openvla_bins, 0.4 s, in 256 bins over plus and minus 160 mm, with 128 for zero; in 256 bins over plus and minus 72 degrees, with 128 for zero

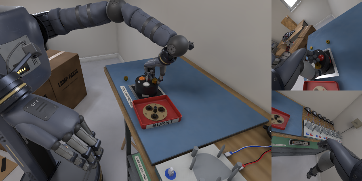R -134 117 328, -1 81 59, 98 11 -14, 96, tips 15 -12 123, 21 106 124, 4 106 125, -13 107 122, -28 104 102. L 92 -52 732, -1 80 59, 60 48 -64, 27, tips 14 -26 124, 24 -68 125, 7 -67 125, -10 -41 65, -21 -39 60. Base. Camera 497, 1 -81 -59

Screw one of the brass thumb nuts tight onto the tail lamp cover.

128 128 128 128 128 128 255 128 128 128 128 128 128 128 128 128 128 128 128 128 128 128 128 128 128 128 128 128 48 129 125 129 128 132 128 128 133 128 128 128 128 128 128 128 128 128 128
